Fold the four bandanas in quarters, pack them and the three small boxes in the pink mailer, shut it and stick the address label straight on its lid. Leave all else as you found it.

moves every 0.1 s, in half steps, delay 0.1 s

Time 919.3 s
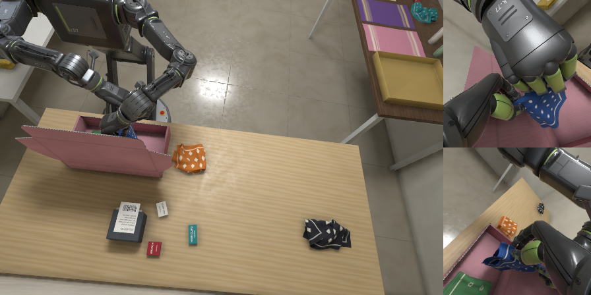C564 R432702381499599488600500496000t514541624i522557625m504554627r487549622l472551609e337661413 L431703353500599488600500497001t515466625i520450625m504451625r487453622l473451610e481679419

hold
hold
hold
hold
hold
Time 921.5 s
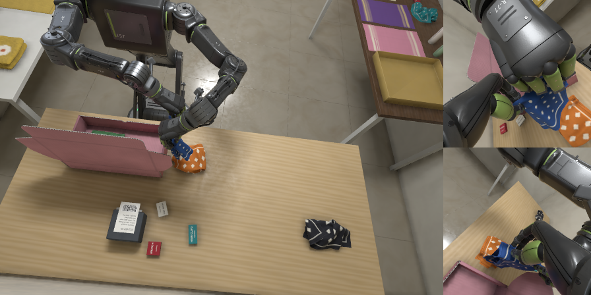C564 R477702378499599488600500496000t514541624i522557625m504554627r487549622l472551609e382661410 L477703351499599488600500496001t515466625i520450625m504451625r487453622l473451610e527679416

hold
hold
hold
hold
hold
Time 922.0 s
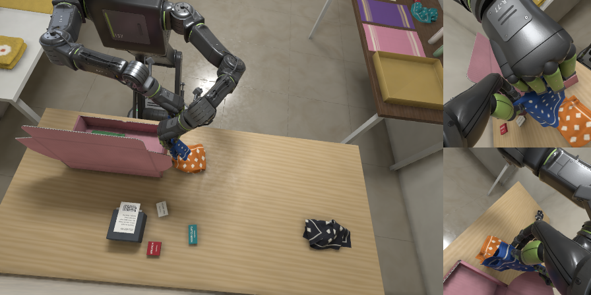C564 R478703378499599488600500496000t514541624i522557625m504554627r487549622l472551609e383661410 L477704351499599488600500496001t515466625i520450625m504451625r487453622l473451610e527679416

hold
hold
hold
hold
hold
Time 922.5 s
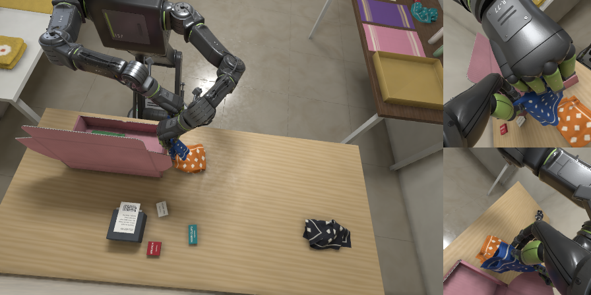C564 R477702378500599488600500496000t514541624i522557625m504554627r487549622l472551609e383661410 L476703351500599488600500496001t515466625i520450625m504451625r487453622l473451610e527679416

hold
hold
hold
hold
hold
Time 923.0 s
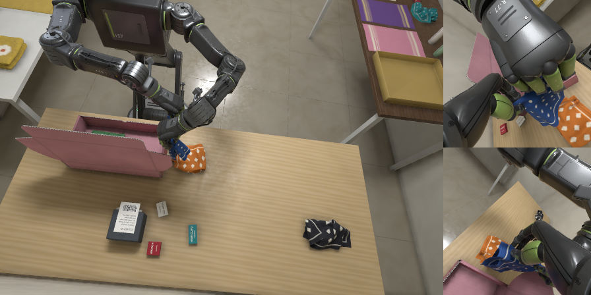C564 R477702378500599488600500496000t514541624i522557625m504554627r487549622l472551609e383661410 L476703351500599488600500496001t515466625i520450625m504451625r487453622l473451610e527679416

hold
hold
hold
hold
hold
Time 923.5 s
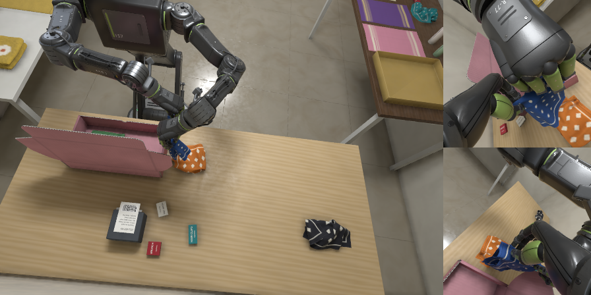C564 R477702378500599488600500496000t514541624i522557625m504554627r487549622l472551609e383661410 L477703351500599488600500496001t515466625i520450625m504451625r487453622l473451610e527679416

R497500504 L499500503
R497508504 L497508504
R497520502 L497518502
R497532502 L497532502
R495540503 L495540503
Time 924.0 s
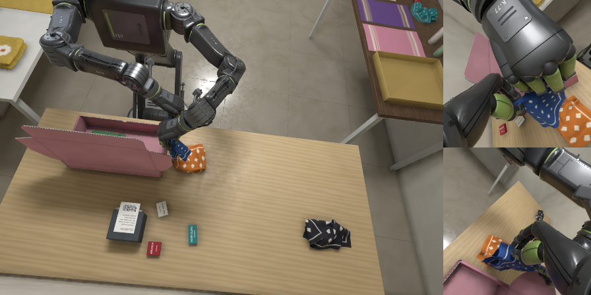C564 R477705378499599488600500496000t514541624i522557625m504554627r487549622l472551609e383663410 L476706351500599488600500496001t515466625i520450625m504451625r487453622l473451610e528680417

R493544504 L492544502
R490544503 L489544504498502501500
R488544502 L486544503
R483540503e485520497 L484540504
R476530506499500498500e479512496 L475528505500500496500
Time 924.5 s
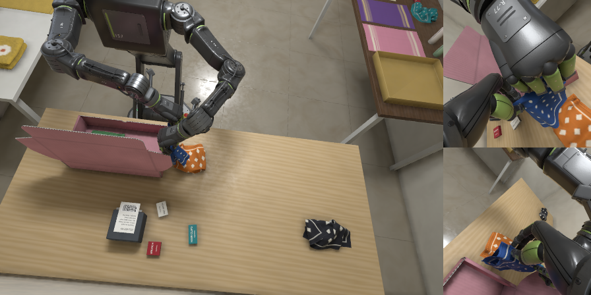C564 R476717378500599488600500496000t515541624i522557625m504554627r487549622l472551609e380670409 L475718351499599488600500496001t515466624i520450625m504451625r487453622l473451610e528686418

R469516506500500496500e468510495 L469516506499500494500
R457508505499498494500e450514496 L457506505499500494500
R450506505500498491500e445510496 L451506507501498493500
R447508507500500491500e440514499 L447506507501498493500
R447508507501500493500e444514502 L448508506498498492500
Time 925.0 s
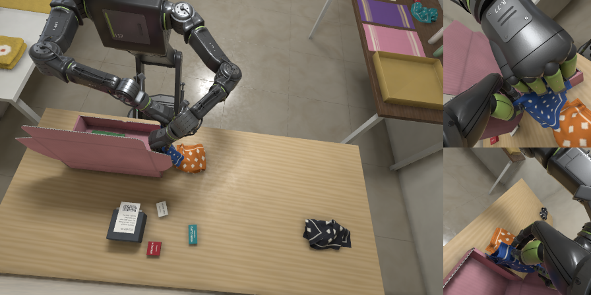C564 R465723379505599487600494496000t515541624i522557626m504554627r487549622l472551609e365673408 L464724352505599488600495497001t515466625i520450625m504451625r487453622l473451610e523688414

R453510506501498493500e449518503 L453508506498500492500e474496482
R457514505499498494500 L458514507499500494500e474498482
R462518505499500494500 L462518505499500494500e476502486
R462528505502498495500 L463528507501500493500e473508485
R463530504501498493500 L463528504499498494500e473506485
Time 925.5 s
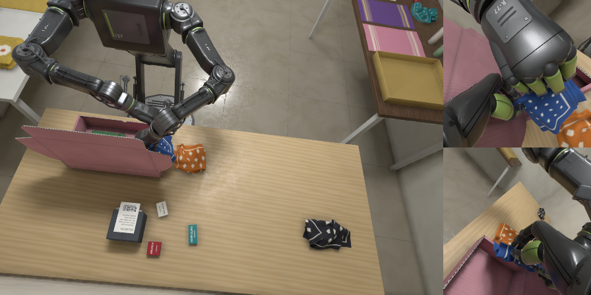C564 R454727380512598487599488497000t515541624i522557626m504554627r487549622l472551609e351678409 L453729353512598487599488497001t515466625i520450625m504451625r487453622l473451610e517688410

R464534506501500493500 L466530505499498494500
R473528506500500496500 L473526506499500494500
R482518505 L481518503
R490508503499500498500
L499500503
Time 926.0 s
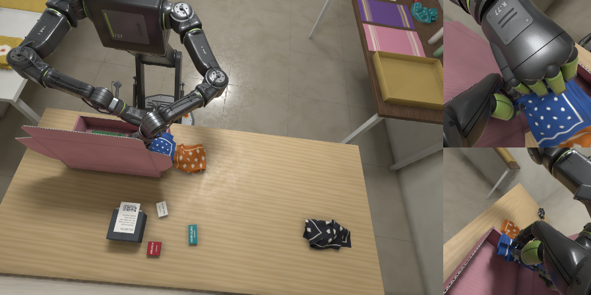C564 R447735380516598487599483498000t515541624i522557626m504554627r487549622l472551609e345684411 L446736353517598487599483498001t515466625i520450625m504451625r487453622l473451610e513690408

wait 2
R499498503
hold
R499498503
R502498503
hold
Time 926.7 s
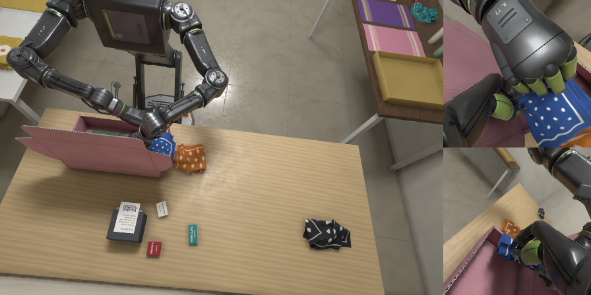C564 R447735380517598487598483498000t515541624i522557626m504554627r487549622l472551609e345684411 L446736353516598487599483498001t515466625i520450625m504451625r487453622l473451610e513690408

R499498503
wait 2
R493506504501500497500 L492504502500498496500
R486514503500498496500 L486512503
R480520504499498494500 L480520504499500494500
R475524505500500491500 L477526504500500491500
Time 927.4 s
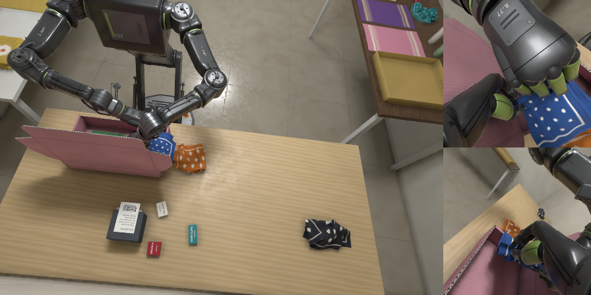C564 R445737380519597487598481499000t515541624i522557626m504554627r487549622l472551609e342687413 L444738353519597487598481499001t515466625i520450625m504451625r487453622l473451610e511691407

R473528506500500491500 L474526503500498491500
R473528506500498491500 L474526503500498491500
R475528505500498491500 L475526505499500489500
R475530505500498491500 L475528505499500489500
R476530506500498491500 L477528504498498492500
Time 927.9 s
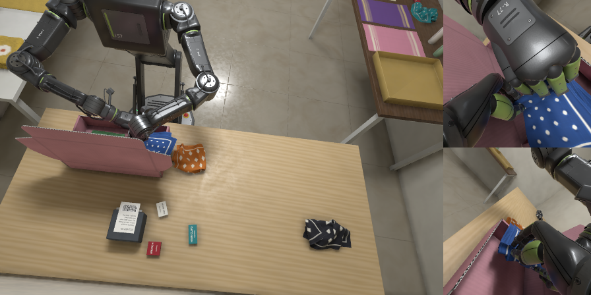C564 R440744381527595487596473499000t515541624i522557626m504554627r487549622l472551609e336695417 L439745353527595487596473499001t515466625i520450625m504451625r487453622l473451610e504693405

R475530505500500491500 L477528504498498492500
R478530505501500493500 L477528504498500492500
R478530505501498493500 L477528504501500493500
R478530505500498491500 L479528503501498493500
R477530504500500491500 L479528503498498492500
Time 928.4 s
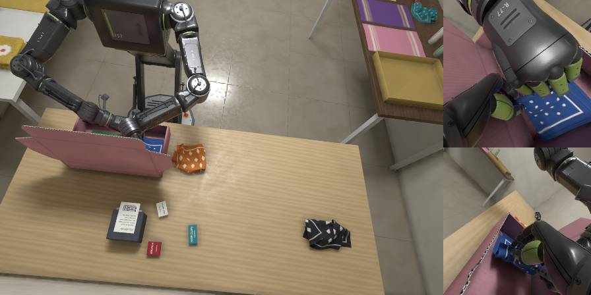C564 R433754381535593487593464501000t515541624i522557626m504554627r487549622l472551609e330707425 L432755354535593487594465500001t515466625i520450625m504451625r487453622l473451610e494696403

R478528505499498494500 L477526504498500492500
R476526506500498496500 L475524505499500494500
R473526506 L475524505
R473524506e488512516 L472522504
R472522504e487508514 L472520504
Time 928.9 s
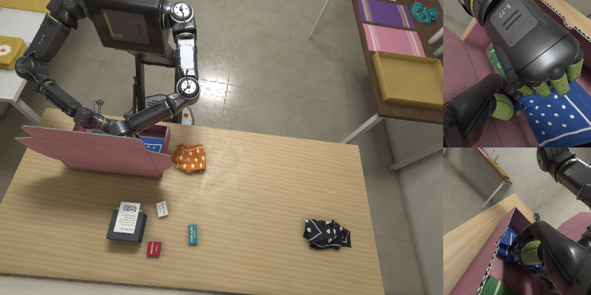C564 R427761382540591487592460501000t515541624i522557626m504555627r487549622l472551609e327713430 L426762355540591487591460501001t515466625i520450625m504451625r487453622l473451610e487698403

R472520504e488510516 L472518504e467504498
R478514505e492510514 L477514504
R484508504e494506510 L485506502
R493504504e497502504 L495502503
R499500503500500500500
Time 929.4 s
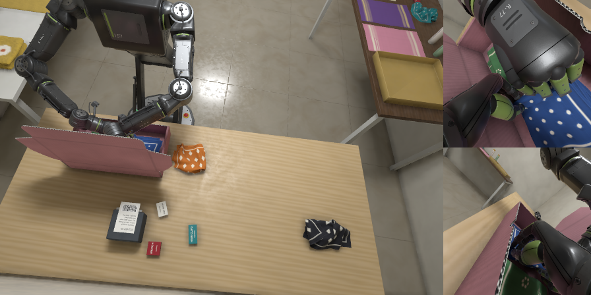C564 R420766382540591487592460501000t515541624i522557626m504555627r487549622l472551609e324715434 L419767355540591487591459501001t515466625i520450625m504451625r487453622l473451610e480700402

hold
hold
R493498504 L492498502
R486498503 L486498503
R490498503
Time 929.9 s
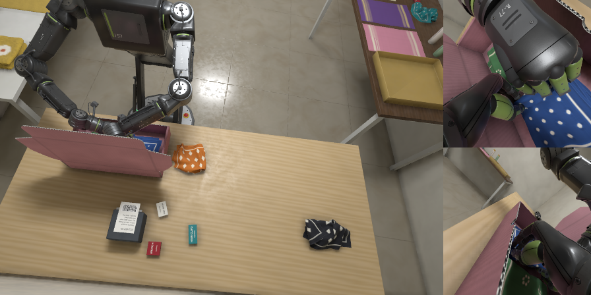C564 R419766382540591487592460501000t515541624i522557626m504555627r487549622l472551609e323715435 L418767355540591487592460501001t515466625i520450625m504451625r487453622l473451610e479700402

hold
hold
hold
L501498502
hold
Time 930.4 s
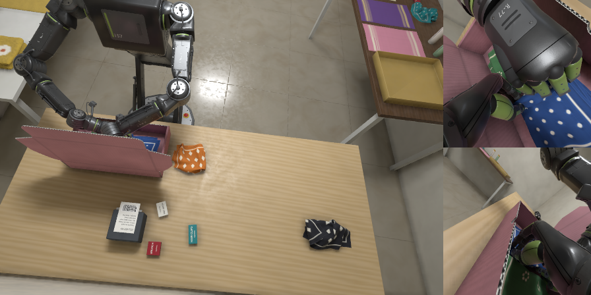C564 R418766382540591487591460501000t515541624i522557626m504555627r487549622l472551609e323715435 L417767355540591487591460501001t515466625i520450625m504451625r487453622l473451610e479700402

Rt502511495i499494497m500496497r500504500l499504501 Lt501485495i500507497m500501498r500496500l499496500
Rt501498499i499502499m500504498r501507500l499511501 Lt500496498i501492501m499491500r500491500l498486501
Rt501488500i499508500m500511499r500517501l500514500 Lt500505500i501487500m500488500r499480502l499484501
Rt501486501i500509501m500510499r500513500 Lt499507501i500485501m500488500r500486500l500486500
Rl501507499 Lt499508501i500490499m500489500r500491499l501493499
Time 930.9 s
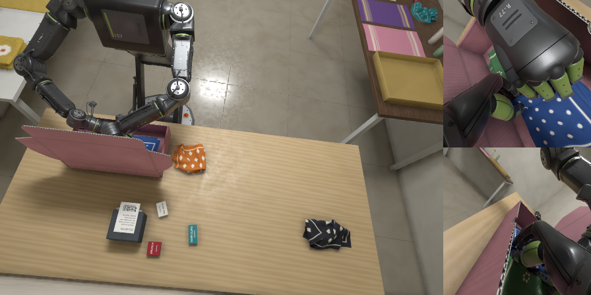C564 R418766382540591487592460501016t515532624i521563625m504564625r487564622l472564609e323715435 L417767355540591487591460501014t515468624i521438626m504440625r487436623l472435610e479700402

Rt500496501i500502500m500502500l500504500 Li500496499m500494500
Lm500498500
hold
hold
Rt499500500 Li500500501
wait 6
Rt500499499
R503498501 L505498502
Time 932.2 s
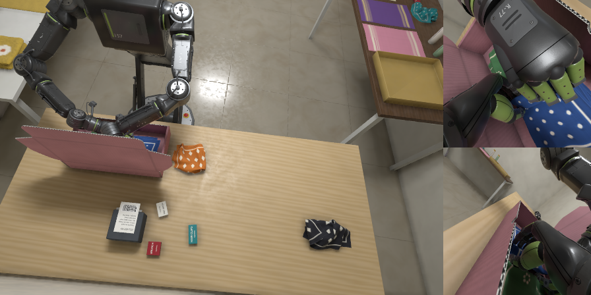C564 R418766382540591487592460501022t515528624i521565625m504566625r487566622l472568609e323715435 L417767355540591487591460501022t515472624i521435626m504435625r487434622l472432610e479700402

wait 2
Rt500500501
hold
L501496502
R497488502 L497488502
R490478503t500501500 L490476503
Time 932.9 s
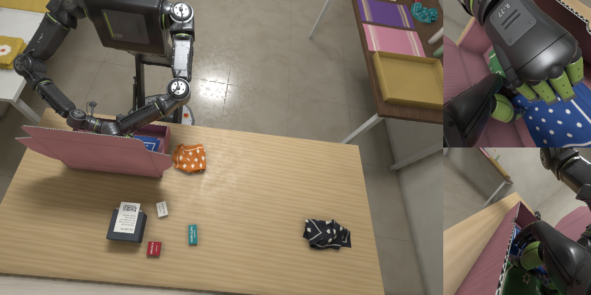C564 R418765382540591487592460501023t515528625i521565625m504566625r487566622l472568609e322715435 L417766355540591487591460501022t515472624i521435626m504435625r487434622l472432610e479700402

R486464503 L484464504
R484454504499500503500 L482456505501500502500
R483448503499502507500 L485450506501502506500
R488448502501502511500e485450485 L489448504501502513500
R492446502502502515500 L493446504502500515500
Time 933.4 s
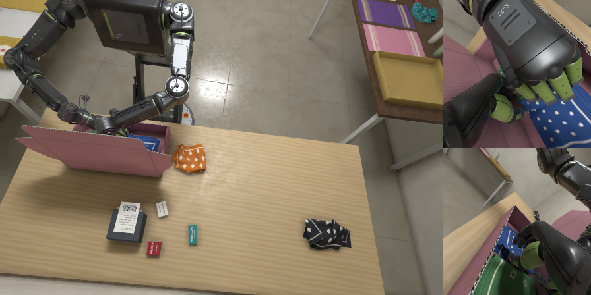C564 R413755383537592487593463500022t515529625i521565625m504566625r487566622l472568609e318709435 L412756356537592487593463500022t515472624i521435626m504435625r487434622l472432610e478696401

R495444503502502515500 L496446505501500513500
R498446505501502513500 L498448505501502513500
R502446503501502513500 L502448503501502513500
R507446501501502513500 L505448502502502515500e524482498
R512448500502502515500 L510450501502502515500
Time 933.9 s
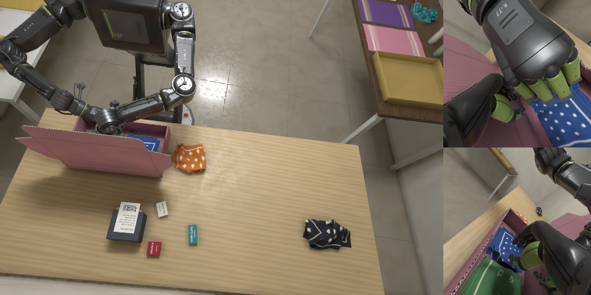C564 R412741383524596487597476499022t515529625i521565625m504566625r487566622l472568609e315695431 L411742357524596487597476499022t515472624i521435626m504435625r487434622l472432610e484693401

R517448502500502516500e518454474 L516450500501502513500
R520448503499502514500e520454475 L521450500501502513500
R526448502501502513500e527456474 L523450501502502515500
R528450501501502513500e534456470 L528452501502502515500
R534450499501502513500e538454470 L532452500501502513500
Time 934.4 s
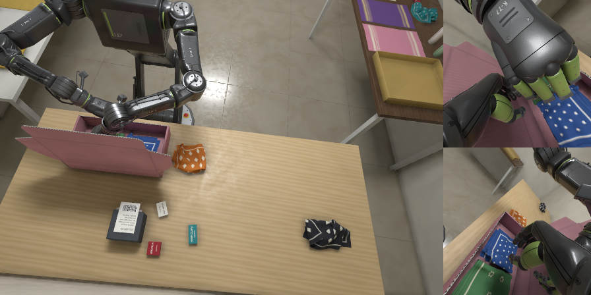C564 R417726383509599487600491497022t515529625i521565625m504566625r487566622l472568609e322680422 L416727356508599487600491497022t515472624i521435626m504435625r487434622l472432610e495688402

R535454501501502513500 L535456501501500513500
R531456499499500510500 L530458500500500512500
R522476502500500509500 L523478501501502506500
R511486503 L510486501500502504500
hold
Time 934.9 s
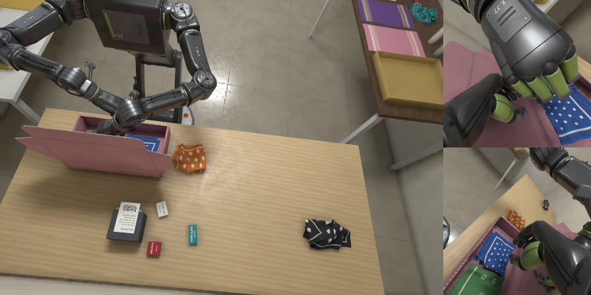C564 R423718383499599488600500496022t515529625i521565625m504566625r487566622l472568609e330672417 L423719355499599487600500495022t515472624i521435626m504435625r487434622l472432610e502688404

R499498503 L497498504
hold
hold
hold
B500502500
B500510500
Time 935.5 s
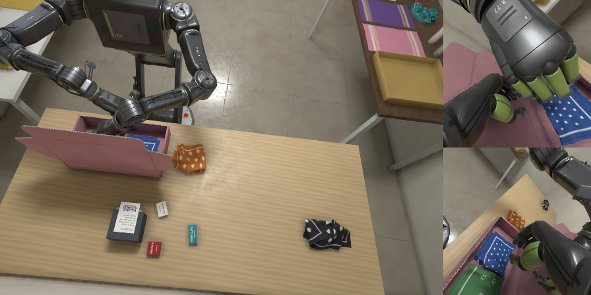C564 R423718383499599487600500496022t515529625i521565625m504566625r487566622l472568609e331672417 L422719356499599487600500495022t515472624i521435626m504435625r487434622l472432610e502688404

B500521500
B500532500
B500542500
B500549500
B500555500
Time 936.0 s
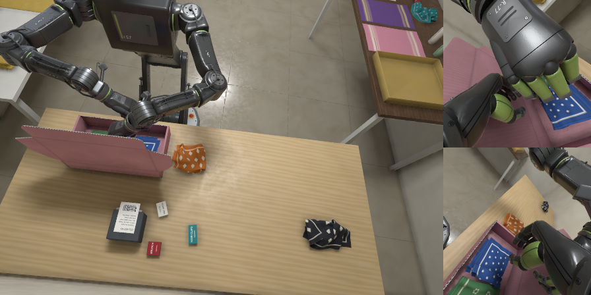C564 R439718382500599487600500496022t515529625i521565625m504566625r487566622l472568609e350672416 L438719354500599487600500495022t515472624i521435626m504435625r487434622l472432610e521688402

B500558500
B500558499
B500556500
B500552500
B500546500
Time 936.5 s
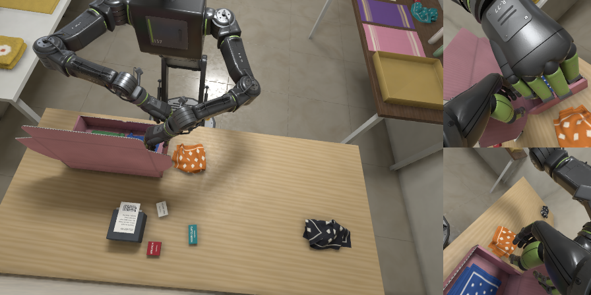C564 R468718380499599487600500496022t515529625i521565625m504566625r487566622l472568609e374672414 L467719352499599488600500495022t515472624i521435626m504435625r487434622l472432610e546688400

B500538500
B500528500
B500516500
hold
hold
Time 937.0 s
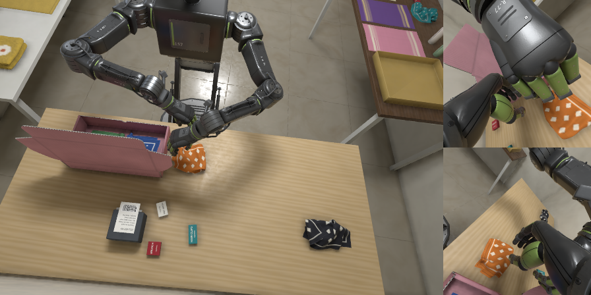C564 R487718378499599488600501496022t515529625i521565625m504566625r487566622l472568609e393672413 L486719351499599488600500495022t515472624i521435626m504435625r487434622l472432610e564688399

hold
hold
hold
hold
hold
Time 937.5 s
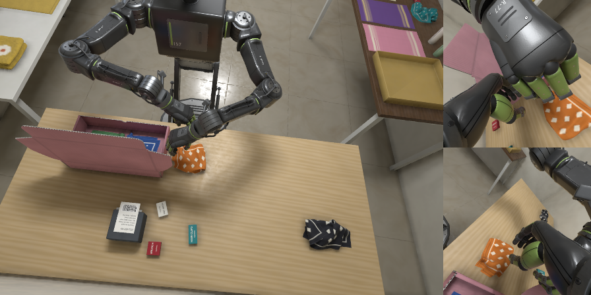C564 R486718378500599487600500496022t515529625i521565625m504566625r487566622l472568609e393672413 L485719351500599487600500495022t515472624i521435626m504435625r487434622l472432610e565688399

hold
hold
R506510503500498500500t500497500i500503500m500503500r500503500l500503500 L508510502500498500500t500503500i500497500m500497501r500497500l500497500
R517526502500496500500 L522524502500496500500
R527540499500494500500 L532540500500494500500m500497500
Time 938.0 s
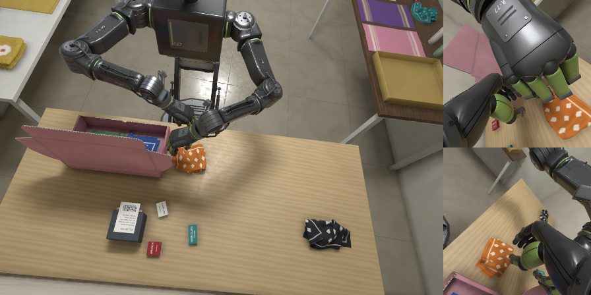C564 R487720378500599488600500497025t515527625i521567625m504567625r487567622l472569609e395674412 L486721351500599488600500496025t515474624i521433626m504433625r487433622l472431610e567689400

R531548499500492500500 L539548501500492500500
R532552500500492500500 L541552500500492500500
R533552502500492500500 L539552501500492500500
R532554500498492501500 L539552501500492500500
R530552500498492501500e535528490 L539550501500492500500
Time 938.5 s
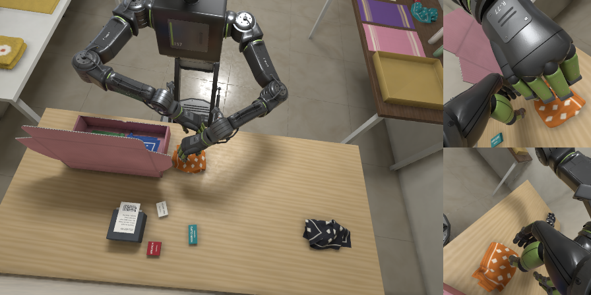C564 R495732378500599488600500503028t515526625i521568625m504569625r487568622l472570609e401681409 L496733350500599488600500503028t514475624i521432626m504431625r487431622l472429610e574696404

R530552501500492500500e532526491 L539550501500492500500
R530550501499492498500 L538550502500492500500
R523540501499494498500 L530542501500492500500e518514515
R514524501499496498500 L519522501
R505512502 L508512502
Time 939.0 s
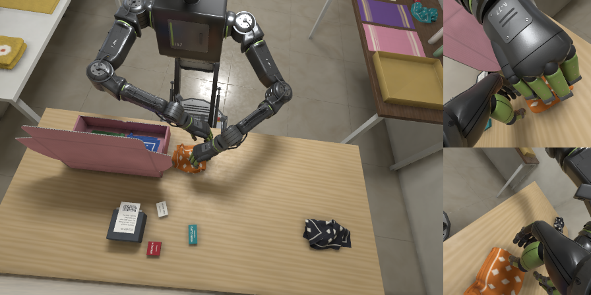C564 R504747377501599488599500511028t515526625i521568625m504569625r487568622l472570609e411689406 L507748350501599488599500511029t515475624i521432626m504431625r487431622l472429610e581701410

hold
L498496501
hold
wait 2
R497498502 L497498502
R495498503 L495496503
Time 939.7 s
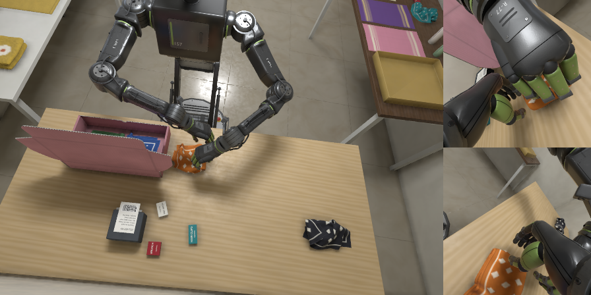C564 R504748377502599488599500511028t515526625i521568625m504569625r487568622l472570609e411690406 L508749350501599488599500511029t515475624i521432626m504431625r487431622l472429610e581702410

hold
hold
hold
R499508503 L498508501
R499518503 L499520503
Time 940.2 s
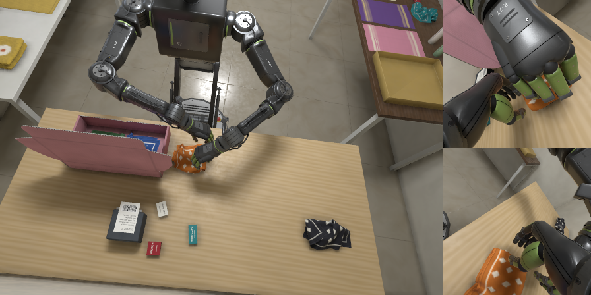C564 R504748377502599488599500511028t515526625i521568625m504569625r487568622l472570609e410690406 L507749350501599488599500511029t515475624i521432626m504431625r487431622l472429610e581702410

R501530502 L499530503
R501536502500498500500 L499536503
R501540502 L499540503
R501538502 L501540502
R501538502 L501538502
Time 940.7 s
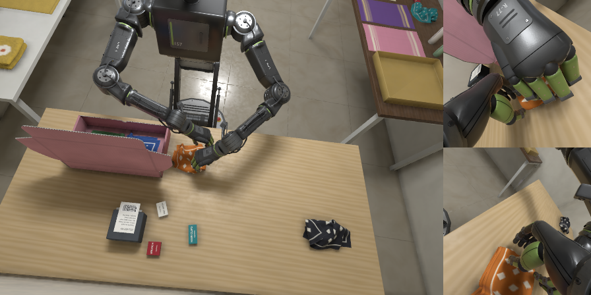C564 R505759377502599488599500512028t515526625i521568625m504569625r487568622l472570609e413696407 L507760350501599488599500511029t515475624i521432626m504431625r487431622l472429610e580707411

R501538502 L499536503
R501530502 L499530503
R499520503 L498520501
R499508503
L499500503
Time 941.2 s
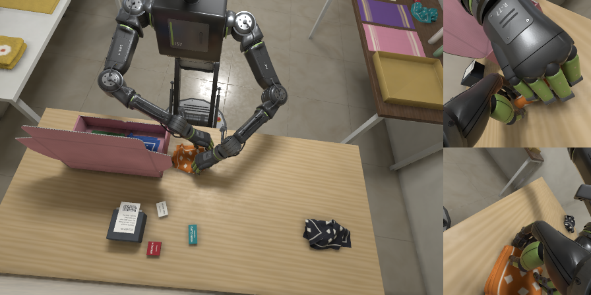C564 R505766377502599488599500512028t515526625i521568625m504569625r487568622l472570609e414701408 L508767350501599488599500511029t515475624i521432626m504431625r487431622l472429610e578710412

hold
hold
R497498502
R497500502 L498498501
R498504501 L498502501
R498506501 L497504502
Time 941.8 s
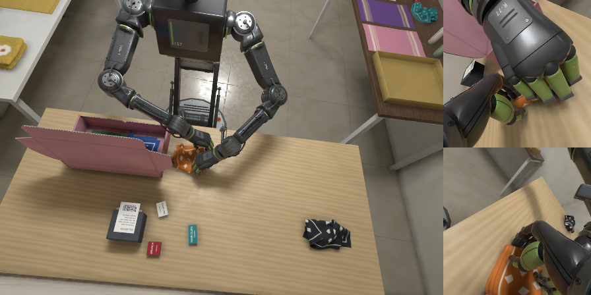C564 R505767377502599488599500512028t515526625i521568625m504569625r487568622l472570609e414701408 L508768350501599488599500511029t515475624i521432626m504431625r487431622l472429610e578710412

R499504503 L498504501
R499504503 L498506501
R498506501 L499506503
R498506501 L501506502
R500506500 L501506502
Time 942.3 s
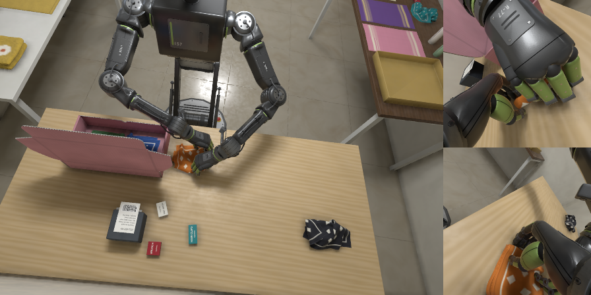C564 R505769377502599488599499512027t514526625i521568625m504569625r487568622l472570609e415702409 L508769350501599488599500511028t515475624i521432626m504431625r487431622l472429610e578711412

R498506501t501499500
R498506501 Li500499500
L501506502
hold
L501506502i500499500m500500501
R497506502500500500500t501505500i500496500m500495500r500495500l500495500 Lt500494500i500504500m500505500r501505500l500506500
hold
Rt500505500i500495500m500494500r500495500l500495500 Lm500505500r500505500l501506500
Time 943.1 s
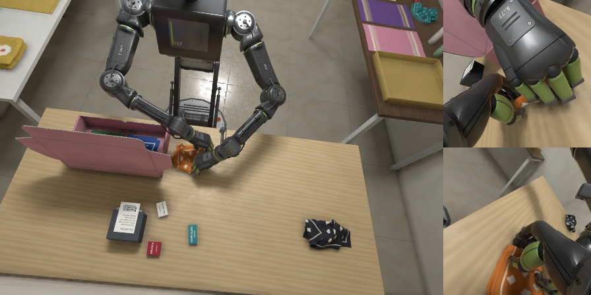C564 R505769376502599488599500512025t515526624i521567625m504566626r487566622l472568609e415703409 L507769349501599488599501511024t515472625i521434625m504434625r488434622l472432610e577711412

R498506501501500502500t500505500i500495500m500494500r500494500l500495500 Lt500495500i500504500m500505500r500505500l501506500
Rt500505500i500495500m500494500l500495500 Lt500495500i500504500m500505500r500505500l500506500
Rt501505500i500495500m500494500r500494500l500494500 L504508503t500495500i500504500m500505500r500505500l500506500
Rt501506500i500494500m500494500r500494500l500494500 Lt500494500i500504500m500505500r500505500l500506500
Rt501507500i500494500m500494500r500494500l500494500 Lt500494500i500504501m500505500r500505500l500506500
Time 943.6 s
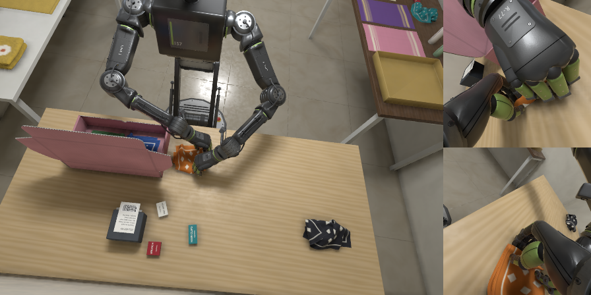C564 R505769376501599488599501511014t514530625i521561626m504558626r487559622l472561609e416702408 L507769349501599487599501511013t515467625i521438625m504440625r488441622l472441610e577711412

R499508503500500500500t501502499i500494499m500494499r500494500l501494500 Lt500493499i500504500m500506499r500505500l500506499
R499508503t501502499i500493499m500493499r500494499l501494500 L504510503t500491499i500506500m500507499r500505500l500506499
Ri500493499m500493499r500493499l500494500 Lt500496499i500507500m500507499r500505500
Ri500494499 Lt500493498i500502499m500502499r500503500l500499500
Ri500493498 Lt501487496i500504498m500504498r500503500l500499500
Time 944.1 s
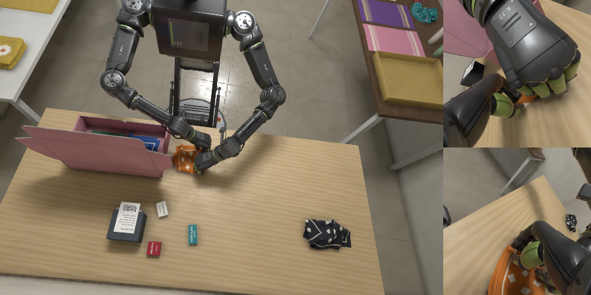C564 R506769376501599488599501512008t514530625i521555626m504550626r487550622l472551610e416702408 L507769349500599487599501511006t515465626i521444626m504444627r488448622l472450609e577711412

Rt502505499i500496499 L504510503t501481495i500506497m501505498
Rt502510498i499495499m501497499r501499500 Ll500501500
Rt503515497i499493498m501496498
Rt503516496i499493497
Ri499492497m500496498 L502508503m500507497
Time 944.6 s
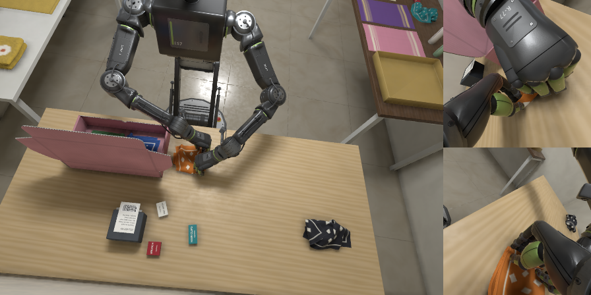C564 R506769376501599488599501512004t513531625i521553626m504548626r487548622l472549609e416702408 L507769349501599487599501511004t515462626i521444626m504443627r488451622l472449609e577711412

hold
R497508502
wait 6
L501510502
hold
L502508503
hold
hold
hold
R497506502t504517495i499491496m501494497 Lt501479493i499510497m500508497
Rt505521493i499489495m501493496 L502506503t502475490i499512496m500509496
R497504502t505522492
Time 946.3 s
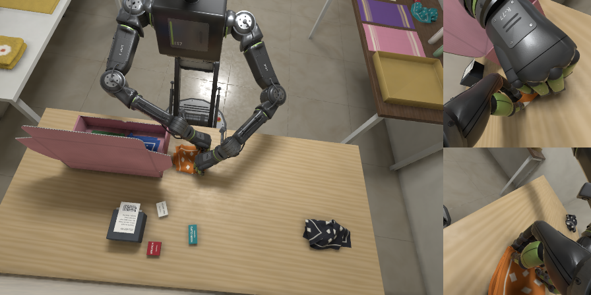C564 R506769376501599488599501512001t512533624i521551626m504548626r488548622l472549609e416702408 L507769349501599487599501511003t515462626i521444626m504443627r488451622l472450609e577711412

R497502502 L499504503t502475490i499512495
hold
L499502503
hold
hold
Ri499488495
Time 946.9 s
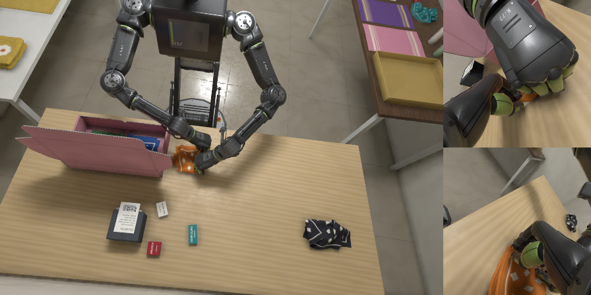C564 R506769376501599488599501512001t512534624i521551625m503549626r487548622l472549609e416702408 L508769350501599488599500511000t515460625i521444626m503445626r488451622l472450609e578711412

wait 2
R495496503 L499496503
R495490503 L499492503
R495484503 L497484502
R494476506t504516495i499492497m501494497 L497478502
R494474506t504511497i499495498m501495497 L495476503
R493474504 L495476503
